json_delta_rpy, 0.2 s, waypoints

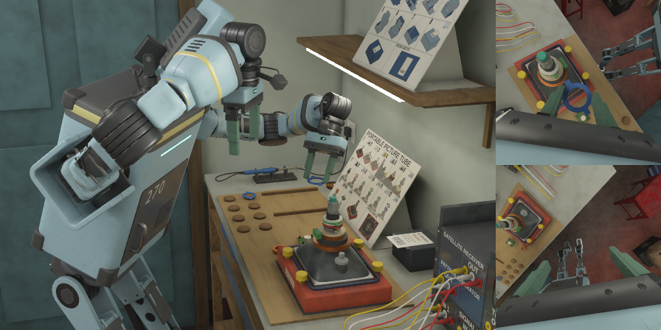R 403 -182 526, 0 0 -100, 0 -100 0, 110. L 449 263 285, -13 -48 -87, -97 23 1, 51. Base. Camera 844 -1352 926, -33 88 -34, 94 34 -2

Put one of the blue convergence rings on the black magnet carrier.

{"right": {"position": {"x": -0.3, "y": 0.0, "z": 0.2}}, "left": {"position": {"x": 32.4, "y": -38.9, "z": 13.0}, "rotation": {"roll": 0.0, "pitch": -0.2, "yaw": 0.2}, "grip": 0.37}}
